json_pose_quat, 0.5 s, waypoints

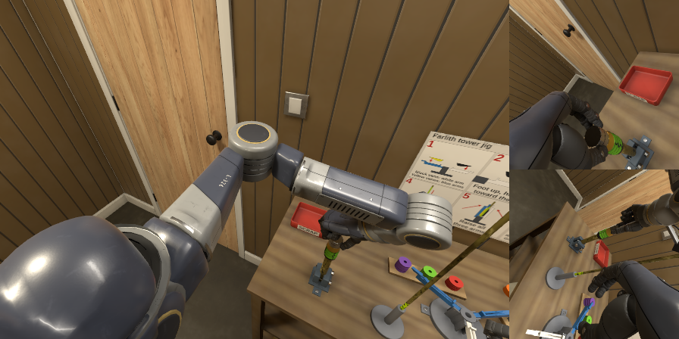R 423 -236 242, 39 -3 -92, 8 100 0, 43, tips 15 18 124, 23 76 125, 6 76 125, -10 40 66, -22 39 60. L 478 78 214, 1 1 -100, -30 -95 -1, 23, tips 15 -27 124, 24 -64 125, 7 -66 125, -10 -43 56, -22 -41 51. Base. Camera 104 51 691, 62 47 -63, 60 -80 0
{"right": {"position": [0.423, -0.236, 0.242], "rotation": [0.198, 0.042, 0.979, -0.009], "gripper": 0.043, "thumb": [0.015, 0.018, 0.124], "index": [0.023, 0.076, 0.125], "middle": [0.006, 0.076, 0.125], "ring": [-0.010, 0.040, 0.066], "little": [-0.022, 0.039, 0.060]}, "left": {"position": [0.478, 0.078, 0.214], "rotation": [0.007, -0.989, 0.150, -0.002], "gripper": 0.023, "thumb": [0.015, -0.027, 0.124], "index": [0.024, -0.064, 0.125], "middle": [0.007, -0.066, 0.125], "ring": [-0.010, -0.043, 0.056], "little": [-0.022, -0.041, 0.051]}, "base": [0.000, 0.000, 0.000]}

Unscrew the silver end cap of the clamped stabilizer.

{"right": {"position": [0.422, -0.235, 0.243], "thumb": [0.015, 0.018, 0.125], "little": [-0.021, 0.039, 0.059]}, "left": {"position": [0.477, 0.080, 0.215], "rotation": [-0.001, -0.902, 0.432, 0.000], "gripper": 0.031, "thumb": [0.015, -0.022, 0.124], "index": [0.024, -0.069, 0.125], "middle": [0.007, -0.071, 0.126], "little": [-0.021, -0.041, 0.051]}}
